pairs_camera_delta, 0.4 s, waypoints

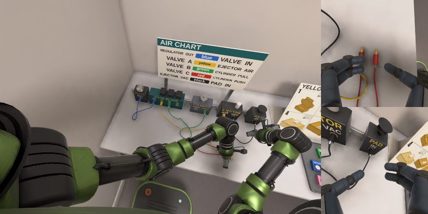R 527 116 785, 43 -10 90, 86 -27 -44, 40, tips 0 -29 129, 12 28 131, -12 28 130. L 359 259 795, 42 51 75, -32 86 -40, 39, tips 0 28 129, 12 -27 131, -12 -28 130. Base. Camera 839, 0 -54 -84

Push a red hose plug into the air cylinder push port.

R: position x=+0 y=+0 z=+0 grip=-1 thumb thumb_x=+0 thumb_y=-1 thumb_z=+0 index index_x=+0 index_y=+0 index_z=+0 middle middle_x=+0 middle_y=+0 middle_z=+0 | L: position x=+3 y=+15 z=+20 rotation rx=-0.6 ry=-2.4 rz=-3.4 grip=-12 thumb thumb_x=+0 thumb_y=-6 thumb_z=+0 index index_x=+0 index_y=+5 index_z=+0 middle middle_x=+0 middle_y=+6 middle_z=+0
